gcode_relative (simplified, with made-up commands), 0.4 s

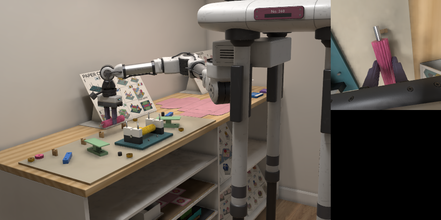R 816 -4 930, 0 0 -100, 100 0 0, 28. Base. Camera -369 1233 1381, 56 -79 -23, -82 -57 -4

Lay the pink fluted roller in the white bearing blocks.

G91 G1 X-73.8 Y7.8 Z41.3 A0.0 B0.0 C0.0 S0.3
